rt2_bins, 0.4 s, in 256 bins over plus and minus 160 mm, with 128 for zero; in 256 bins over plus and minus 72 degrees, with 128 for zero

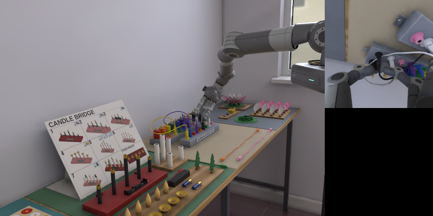R 398 -676 81, 52 -14 -84, 30 95 3, 20, tips 0 -23 158, 30 126 155, 0 21 160, -30 125 157. Base. Camera 798 1182 570, -9 -97 -23, -99 10 -4

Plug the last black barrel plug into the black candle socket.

0 120 127 181 96 153 121 222 128 128 128 128 127 130 128 128 128 128 128 128 128 128 128
